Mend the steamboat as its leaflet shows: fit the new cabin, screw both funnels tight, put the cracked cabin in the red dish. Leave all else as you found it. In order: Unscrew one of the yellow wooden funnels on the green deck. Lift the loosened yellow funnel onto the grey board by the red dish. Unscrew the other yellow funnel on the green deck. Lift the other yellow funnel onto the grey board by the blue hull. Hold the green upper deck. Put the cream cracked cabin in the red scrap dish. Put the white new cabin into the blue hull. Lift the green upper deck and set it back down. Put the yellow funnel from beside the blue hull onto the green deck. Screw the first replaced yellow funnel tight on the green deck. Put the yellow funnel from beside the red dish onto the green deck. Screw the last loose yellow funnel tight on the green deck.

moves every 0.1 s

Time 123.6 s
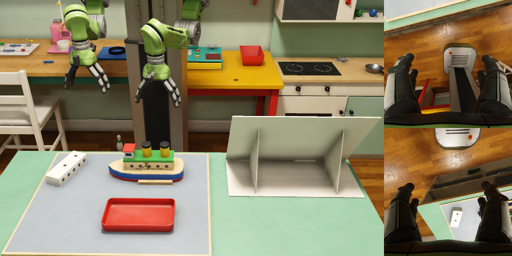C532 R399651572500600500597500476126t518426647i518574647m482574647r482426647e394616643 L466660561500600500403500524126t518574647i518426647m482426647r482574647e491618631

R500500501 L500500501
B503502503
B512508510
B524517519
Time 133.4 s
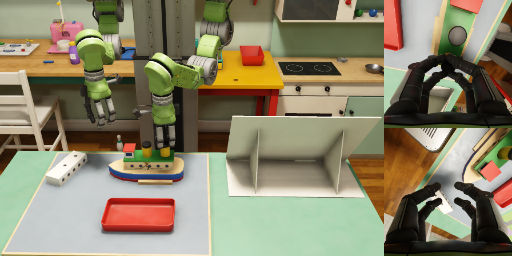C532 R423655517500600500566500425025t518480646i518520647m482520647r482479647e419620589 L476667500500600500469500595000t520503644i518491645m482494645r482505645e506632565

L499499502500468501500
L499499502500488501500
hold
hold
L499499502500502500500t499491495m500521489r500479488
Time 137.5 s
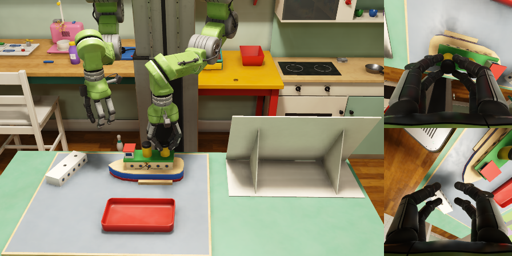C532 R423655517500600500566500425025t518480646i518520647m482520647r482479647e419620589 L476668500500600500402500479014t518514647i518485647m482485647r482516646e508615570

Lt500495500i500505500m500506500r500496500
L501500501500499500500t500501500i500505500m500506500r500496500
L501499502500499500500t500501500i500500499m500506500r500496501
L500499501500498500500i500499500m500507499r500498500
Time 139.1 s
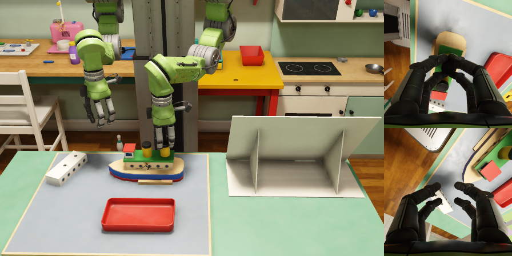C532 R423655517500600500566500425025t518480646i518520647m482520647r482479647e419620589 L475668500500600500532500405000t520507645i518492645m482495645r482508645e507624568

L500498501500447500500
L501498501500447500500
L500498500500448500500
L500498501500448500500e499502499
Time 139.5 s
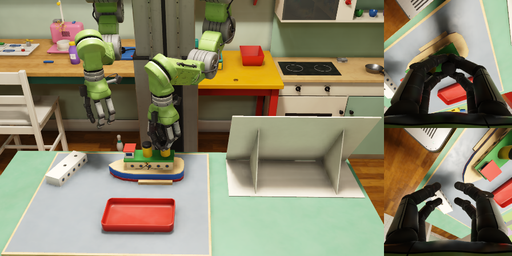C532 R423655517500600500566500425025t518480646i518520647m482520647r482479647e419620589 L475668500500600500589500455000t520507645i518492645m482495645r482508645e507628567

L500498501500447500500
L500498501500447500500e500499498
L500498501500447500500
R500499501 L500498502500447500500e500498498
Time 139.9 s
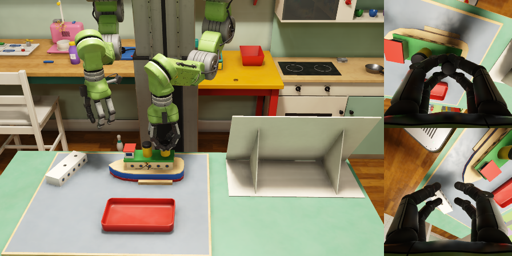C532 R423655517500600500566500425025t518480646i518520647m482520647r482479647e419620589 L476668500500600500595500530000t520507645i518492645m482495645r482508645e506628567

L500498502500447500500e500497500
L500498502500447500500e500497498
L500499501500448500500e500500498
L499499501500447500500e500500498
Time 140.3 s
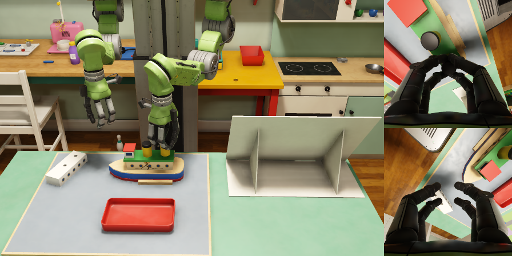C532 R423655517500600500566500425025t518480646i518520647m482520647r482479647e419619589 L476667500500600500548500588000t520506645i518492645m482495645r482508645e506628567

L499499502500447500500
L499498502500447500500e500504498
L499498502500451501500
L500498502500469501500
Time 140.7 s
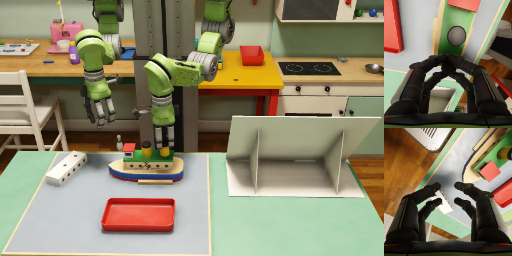C532 R423655517500600500566500425025t518480646i518520647m482520647r482479647e419619589 L476667500500600500474500597000t520506645i518492645m482495645r482508645e506629566

L500498501500488500500
L500499501
hold
Lt499488494
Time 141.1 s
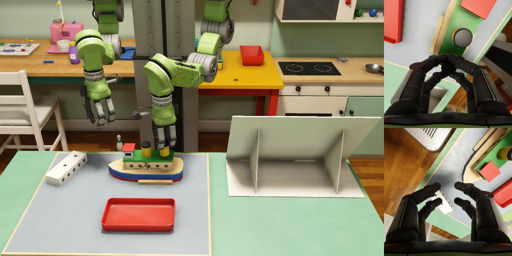C532 R423655517500600500566500425025t518480646i518520647m482520647r482479647e419619589 L475667500500600500464500593000t520506645i518492645m482495645r482508645e506630566

L500498502500502500500t499493497i500513494m500511494r500488495
L500498502500504500500t499503500i500501499m500498499r500500499
L500499501500508500500t499510501i500492501m500489501r500508501
L500499501500513500500t499511501i500491501m500488501r500510501
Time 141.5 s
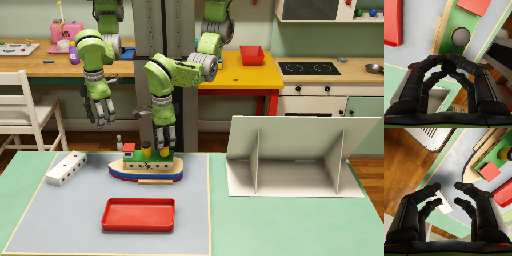C532 R423655517500600500566500425025t518480646i518520647m482520647r482479647e419619589 L475667500500600500472500596008t520512646i518488646m482490646r482511646e506630566

L500499502500523500500t498510502i500491501m500488502r500510502
L500500502500532500500t499504501i500495501m500494501r500506501
L500500501500542500500t499500500i500499500m500499500r500501500
L500500500500549500500r500499500
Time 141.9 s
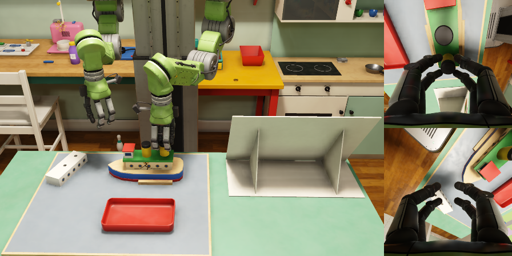C532 R423655517500600500566500425025t518480646i518520647m482520647r482479647e419619589 L475667500500600500524500597020t518518647i518482647m482482647r482518647e506628567

L501500501500552500500
L501499501500553501500
L501499501500553500500
L500499501500553500500
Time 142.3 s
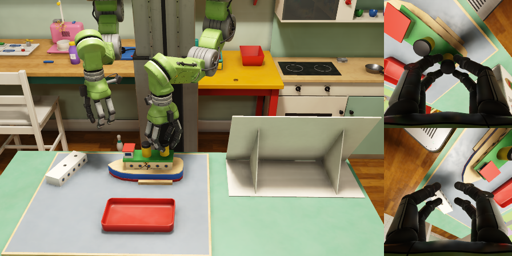C532 R423655517500600500566500425025t518480646i518520647m482520647r482479647e419619589 L475667500500600500585500553019t518517646i518482647m482483647r482517647e507625568

L500500501500553500500
L500500501500553500500
L500500501500553500500
L500500501500554500500
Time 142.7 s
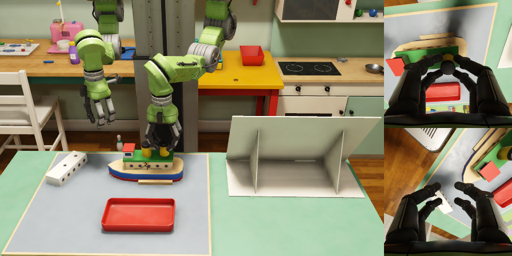C532 R423655517500600500566500425025t518480646i518520647m482520647r482479647e419619589 L475668500500600500598500478019t518517646i518482647m482483647r482517647e507622568

L500499501500553500500
L500499502500553500500
L500499501500553500500
L501500501500553500500
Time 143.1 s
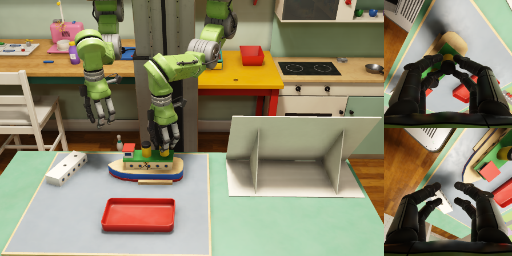C532 R423655517500600500566500425025t518480646i518520647m482520647r482479647e419619589 L475667500500600500554500416019t518517646i518482647m482483647r482517647e507618569

L501500501500553500500
L500500501500553500500
L500499501500553501500
L500499501500553501500e500499501
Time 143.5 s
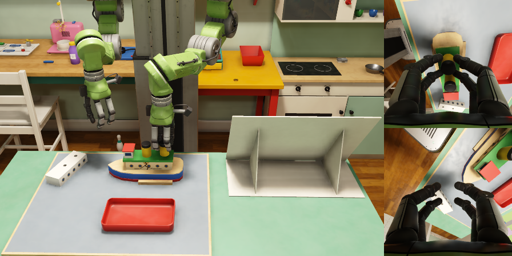C532 R423655517500600500566500425025t518480646i518520647m482520647r482479647e419619589 L475668500500600501479501402019t518517646i518482647m482483647r482517647e507615569

L500499501500554500500
L500500501499553500500e500501500
L500500501500553500500e500501501
L501500501500553500500e500502500
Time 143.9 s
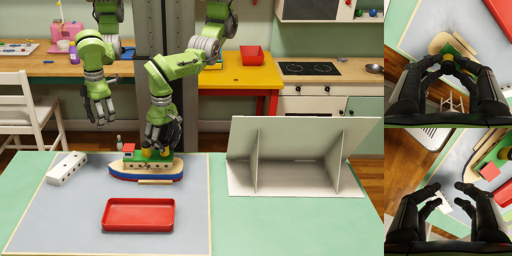C532 R423655517500600500566500425025t518480646i518520647m482520647r482479647e419620589 L475668500500600500416501445019t518517646i518482647m482483647r482517647e507615569

L500499501500554500500
L500500501500550500500
L500499501500531501500
L501499501500512500500
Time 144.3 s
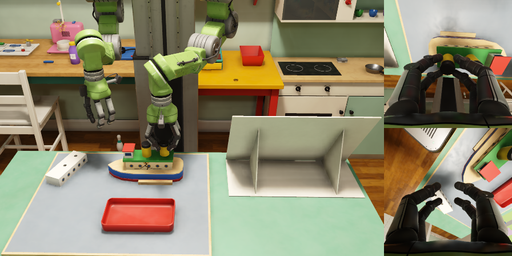C532 R423655517500600500566500425025t518480646i518520647m482520647r482479647e419620589 L475668500500600500400500499019t518517646i518482647m482483647r482517647e507614569

L501500501500502500500
hold
Lt500498500i500503500m500503500r500497500
Lt500495500i500505500m500505500r500495500
L500499501500499500500i500505500m500505500r500495500
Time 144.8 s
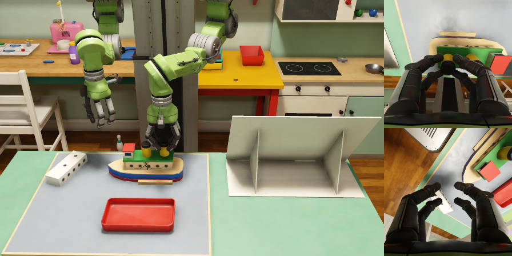C532 R423655517500600500566500425025t518480646i518520647m482520647r482479647e419620589 L475668500500600500400500500015t518515646i518485647m482485647r482515647e508614569

Lt500495500i500505500m500505500r500495500e500508500
Lt500495500i500505500m500505500r500495500
L501500501500499500500t501500500i500501500m500505500r500495500
Lt500497499i500505498m500504498r500496498
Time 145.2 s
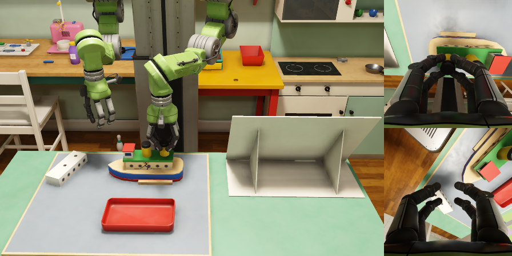C532 R423655517500600500566500425025t518480646i518520647m482520647r482479647e419620589 L475668500500600500400500499008t518511647i518488647m482489647r482511647e507614569

L500500501500498500500t500492496i500513494m500512494r500488494
L500499501500496500500t500489495i500516493m500514493r500485492
L500499501499487500500r500487494
L500498501499477500500m500512495r500488495
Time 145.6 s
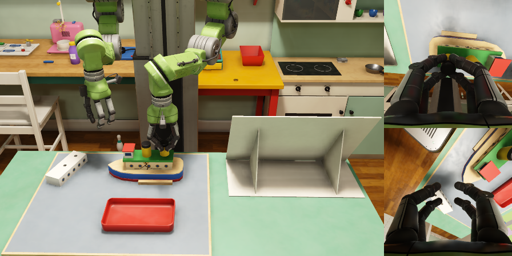C532 R423655517500600500566500425025t518480646i518520647m482520647r482479647e419620589 L475668500500600500401500489001t520508645i518491646m482493645r482507645e508615570

L500498501500463500500t499492496i500515493m500513494r500487494
L500498501500452500500t499492497i500513494m500511495r500488495
L500498501500446500500i500514493m500512494r500487494
L500498501500445500500t499491496i500516492m500514493r500485493
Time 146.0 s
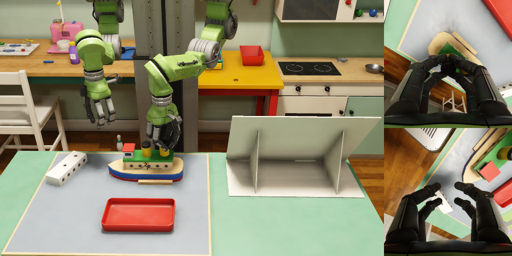C532 R423655517500600500566500425025t518480646i518520647m482520647r482479647e419620589 L475668500500600500427500432000t520507645i518491646m482494645r482507645e507619569

L500498500500445500500t499489495i500518491m500516492r500483492
L500498500500445500500t499489494i500519490m500517491r500482490
L501498501500445500500
L501498501500445499500r500482491
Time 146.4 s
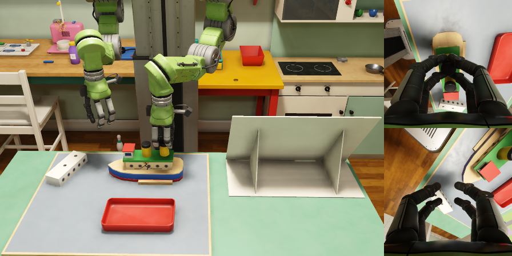C532 R423655517500600500566500425025t518480646i518520647m482520647r482479647e419620589 L475668500499600500499500400000t520506645i518492646m482494645r482506645e507623568

L501498501500445499500
L500498501500445500500
L501498501500445500500
L501498501500445500500
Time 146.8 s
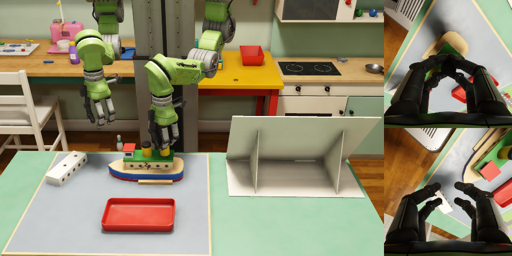C532 R423655517500600500566500425025t518480646i518520647m482520647r482479647e419620589 L475668500500600500571500430000t520506644i518492646m482494645r482506645e507627567

L500498501500445500500e499501498
L500498501500444500500
L500498501500444500500e499499498
L500498501501445500500e500498498
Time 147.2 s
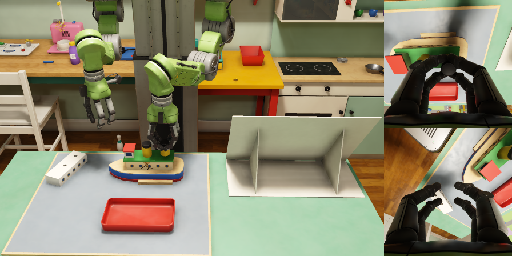C532 R423655517500600500566500425025t518480646i518520647m482520647r482479647e419619589 L475668500500600499600500504000t520506644i518492646m482494645r482507645e506628567

L500498502501445500500e500498498
L500498502500445500500e500500499
L500498502500445500500e500499499
L500498502500445500500e500498499
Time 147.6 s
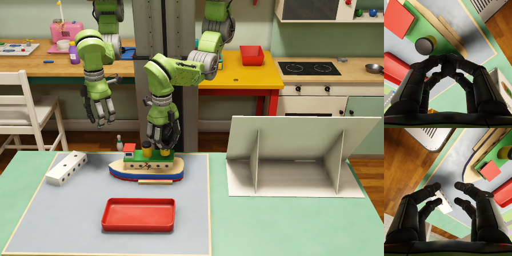C532 R423655517500600500566500425025t518480646i518520647m482520647r482479647e419619589 L476668500500600500567500574000t520505644i518492646m482494645r482507645e506628567

L500498502500445501500e500500498
L500498502500445501500
L500498501500445501500
L499498501500448500500
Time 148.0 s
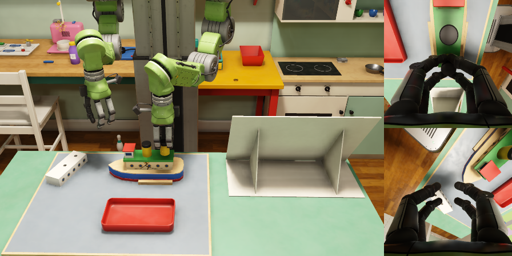C532 R423655517500600500566500425025t518480646i518520647m482520647r482479647e419620589 L476667500500600500493500600000t520505644i518492646m482494645r482506645e506630566

L499498501500467500500
hold
L500498502500498501500t498493496i500515492m500513493r500485492
Lt498495498i500512494m500510495r500488494
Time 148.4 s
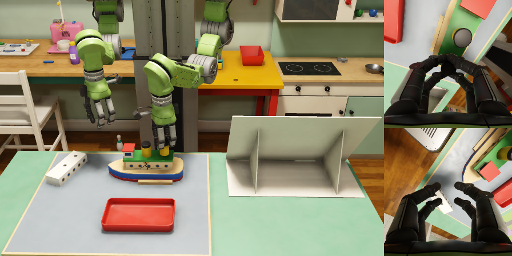C532 R423655517500600500566500425025t518480646i518520647m482520647r482479647e419620589 L475667500500600500464500593000t520505644i518492646m482494645r482506645e506631566

hold
Lt499495498r500489495
L500499501500502500500t499499499i500508496m500505497r500494497
L500499501500504500500t499506501i500498499m500496500r500503500
L500499501500508500500t499511502i500492501m500490502r500509501
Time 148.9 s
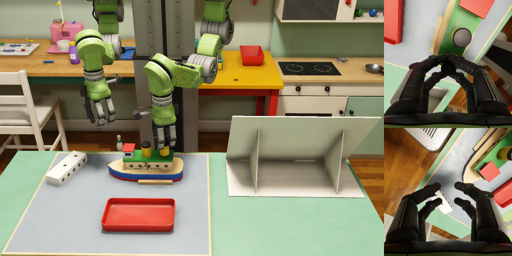C532 R423655517500600500566500425025t518480646i518520647m482520647r482479647e419620589 L475667500500600500467500594000t520507645i518491646m482493645r482508645e506631566

L500498502500513500500t499511502i500491501m500489502r500510501
L500499501500522500500t498508501i500492501m500490502r500510501
L500500501500532500500t499503501i500496501m500496501r500505501
L501500501500542500500t499500500i500499500m500499500r500501500
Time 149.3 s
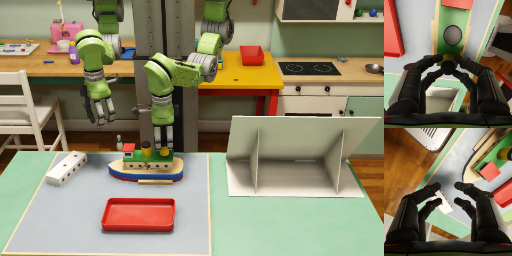C532 R423655517500600500566500425025t518480646i518520647m482520647r482479647e419620589 L475667500500600500497500600021t518519647i518482647m482482647r482518646e506630566

L501500501500549500500i500501500r500499500
L501500501499552500500t500499500
L500500501500553500500t500499500
L500499501500553500500
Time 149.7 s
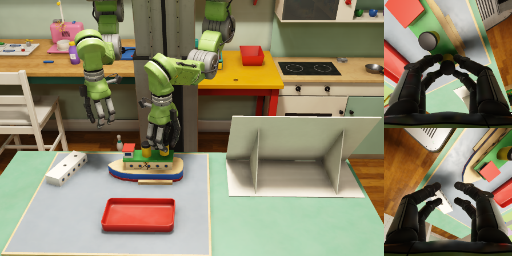C532 R423655517500600500566500425025t518480646i518520647m482520647r482479647e419620589 L475667500500600500566500575019t518517647i518483647m482483647r482517646e506627567

L500499501500553500500
L500500501500553500500
L500500501500553500500
L501499501500553500500
